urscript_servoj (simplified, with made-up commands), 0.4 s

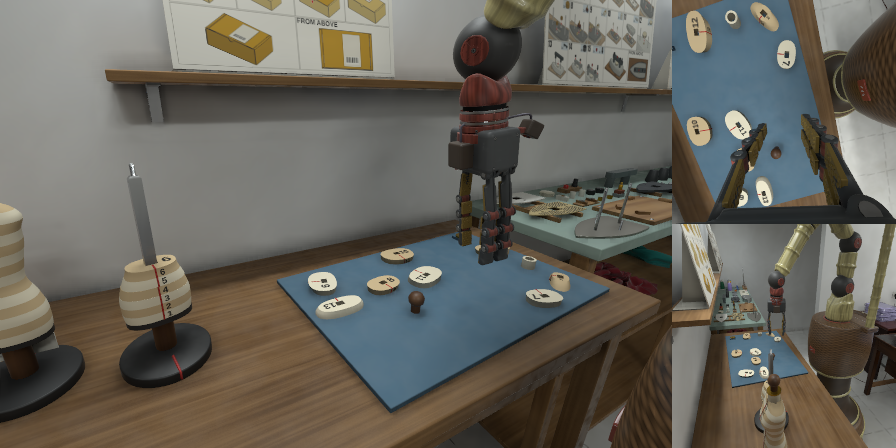R joints -3 -4 39 111 -11 36 -59, 431 -14 140, -4 -12 -99, -95 33 0, 56. Torso joints 180. Camera 148 473 355, 76 -55 -34, -58 -81 1
servoj([-0.0448, -0.0620, 0.6883, 1.9401, -0.1994, 0.6317, -1.0289])
rq_move(147)
set_torso([0.180])

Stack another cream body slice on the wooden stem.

servoj([0.2393, -0.0497, 0.7534, 1.9981, -0.2246, 0.4649, -1.1839])
